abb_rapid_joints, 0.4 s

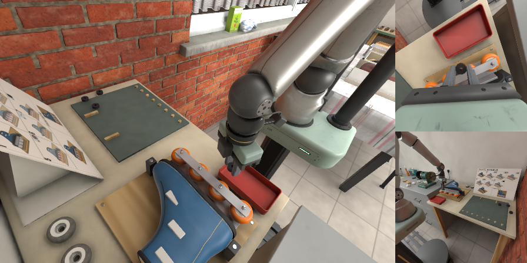R joints -19 24 -25 120 17 47 6, 442 0 128, -13 6 -99, 39 92 0, 26. Torso joints 523. Base. Camera 761 102 526, -59 -43 -69, -69 71 14
MoveAbsJ [-19.4,24.3,-24.8,119.6,17.3,47.1,6.3], vmax, fine, tool0;
g_MoveTo 25.5;
Set_torso [523.5];
Set_base [0.0,0.0,0.0];

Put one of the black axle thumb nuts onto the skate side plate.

MoveAbsJ [-23.8,29.5,-19.9,110.9,16.2,50.2,6.6], vmax, fine, tool0;
g_MoveTo 0.1;
Set_base [0.0,0.2,0.0];
